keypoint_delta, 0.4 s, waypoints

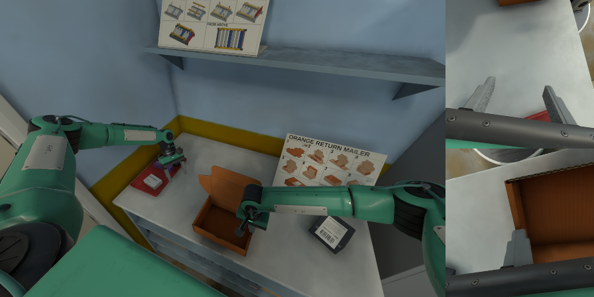R 118 681 287, 9 99 -4, -90 10 42, 0. L -227 662 543, 22 90 -36, -74 -8 -66, 74. Base. Camera 767, 0 66 75, 100 0 0

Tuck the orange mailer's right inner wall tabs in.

R515466485517499468448502508 L402502492479525551448517580 B500500500
